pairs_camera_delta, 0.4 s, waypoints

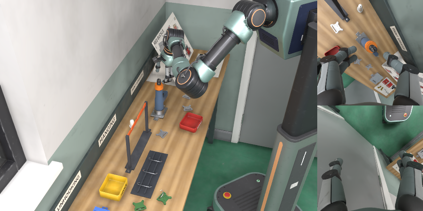R 794 -522 1949, 1 78 62, -89 29 -35, 126, tips 0 -75 146, 12 74 147, -12 74 147. L 15 -148 1747, -24 66 71, -48 -72 51, 62, tips 0 40 145, 12 -39 146, -12 -39 146. Base. Camera 1233, -1 -78 -63

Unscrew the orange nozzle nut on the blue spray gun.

R: position x=-1 y=+0 z=+1 | L: position x=-15 y=+25 z=+40 rotation rx=-6.4 ry=+1.9 rz=-15.5 grip=+1 thumb thumb_x=+0 thumb_y=+1 thumb_z=+0 index index_x=+0 index_y=+0 index_z=+0 middle middle_x=+0 middle_y=+0 middle_z=+0 | base forward=+0 left=+0 turn_left=+0.0
